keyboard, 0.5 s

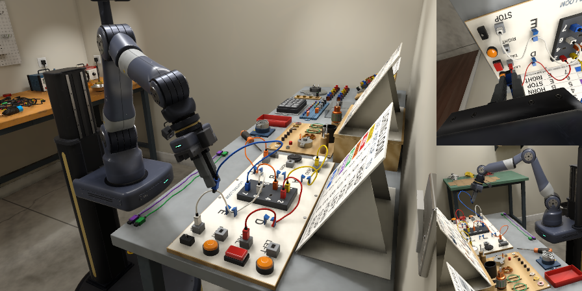R -34 342 648, 36 91 -20, 45 2 89, 14. Base. Camera 511, -2 37 93, 100 6 0

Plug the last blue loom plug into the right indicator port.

> d5 f81 s3 k3 e2 l8 x14
